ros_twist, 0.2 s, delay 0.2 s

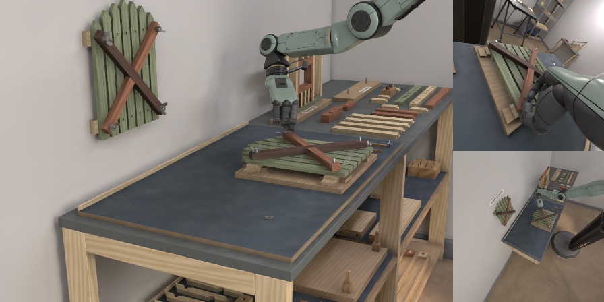R 613 -80 82, 0 0 -100, -53 85 0, 2, tips 23 41 128, 24 70 130, 8 53 81, -14 51 71. Base. Camera -33 1626 580, 43 -86 -29, -90 -44 -2

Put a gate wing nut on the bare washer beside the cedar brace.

twist: {linear: {x: 0.000, y: 0.000, z: -0.011}, angular: {x: 0.00, y: 0.00, z: 0.00}}
gripper: {position: 0.000}
thumb: {thumb_x: 0.000, thumb_y: 0.000, thumb_z: 0.000}
index: {index_x: 0.000, index_y: 0.000, index_z: 0.000}
middle: {middle_x: 0.000, middle_y: 0.000, middle_z: 0.000}
ring: {ring_x: 0.000, ring_y: 0.000, ring_z: 0.000}
cmd_vel: {linear: {x: 0.000, y: 0.000}, angular: {z: 0.00}}
